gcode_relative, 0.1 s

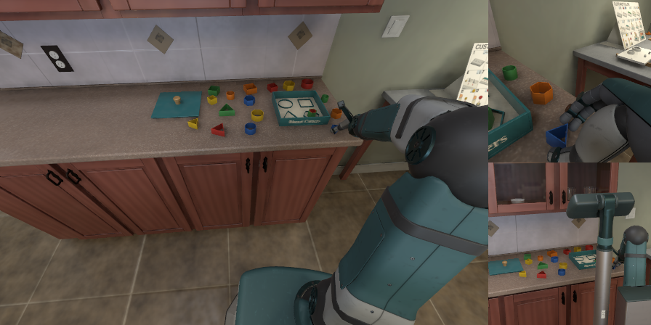R 640 -116 939, 50 36 -79, 59 -81 0, 34, tips 15 22 125, 24 71 125, 6 71 125. Base. Head 6 50. Camera 17 181 1426, 64 7 -76, 11 -99 0

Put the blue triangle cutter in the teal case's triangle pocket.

G91 G1 X0.0 Y0.0 Z0.0 A0.0 B0.0 C0.0 S33.4
